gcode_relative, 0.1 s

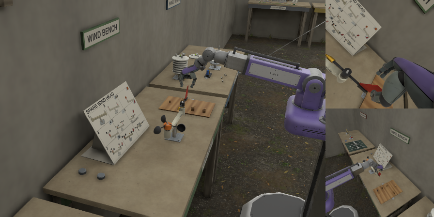R 721 57 231, 3 -5 -100, 99 11 2, 43, tips 15 18 122, 24 77 123, 7 76 122, -9 31 78, -18 32 69. Base. Camera 206 1755 938, 33 -84 -44, -93 -37 2

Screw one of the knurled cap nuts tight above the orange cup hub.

G91 G1 X0.6 Y-0.6 Z0.5 A0.0 B0.0 C0.0 S44.2
M100 (little) -0.2 0.8 1.2
